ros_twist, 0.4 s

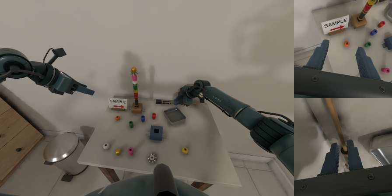R 662 -115 28, 33 43 -84, -93 0 -36, 17. L 453 304 241, 55 -35 -75, -53 -85 0, 52. Base. Camera 114 10 510, 76 9 -65, 12 -99 0

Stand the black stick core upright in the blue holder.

right_twist: {linear: {x: 0.010, y: -0.001, z: -0.029}, angular: {x: 0.00, y: 0.00, z: -0.01}}
right_gripper: {position: 0.017}
left_twist: {linear: {x: 0.000, y: 0.000, z: 0.000}, angular: {x: 0.00, y: 0.00, z: 0.00}}
left_gripper: {position: 0.052}
cmd_vel: {linear: {x: 0.000, y: 0.000}, angular: {z: 0.000}}
